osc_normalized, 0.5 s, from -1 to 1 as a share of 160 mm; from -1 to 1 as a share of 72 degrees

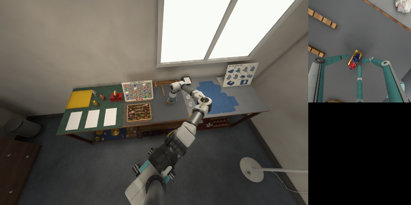R 385 -671 61, 0 1 -100, -79 61 0, 36, tips 0 -47 200, 12 7 200, -12 7 199. Base. Head -44 58. Camera 40 -61 1141, 38 -36 -85, -69 -72 0

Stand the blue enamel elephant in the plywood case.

[0.000, -0.001, -0.004, 0.000, 0.000, 0.000, 0.74, 0.000, 0.028, 0.017, -0.040, -0.021, -0.002, 0.035, -0.018, 0.001, 0.000, 0.000, 0.000, 0.000, 0.000]
